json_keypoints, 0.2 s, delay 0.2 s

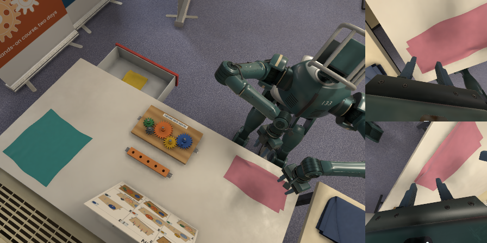R 417 -89 928, 33 2 -94, 60 77 23, 49. L 517 69 926, 17 1 -99, -63 -77 -12, 49. Base. Camera 934 -277 1955, -40 -17 -90, -51 86 6
{"right": {"points": [377.3, -91.9, 1041.3, 395.7, -115.7, 920.1, 437.4, -62.8, 935.7]}, "left": {"points": [496.1, 68.2, 1044.2, 494.9, 42.9, 921.9, 538.5, 95.7, 930.0]}, "base": [0.0, 0.0, 0.000]}

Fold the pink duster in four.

{"right": {"points": [397.1, -59.6, 1038.5, 416.6, -89.0, 918.4, 443.9, -24.4, 927.9]}, "left": {"points": [525.2, 35.0, 1040.1, 523.6, 4.9, 918.9, 551.1, 68.1, 922.5]}, "base": [0.0, -0.2, 0.000]}
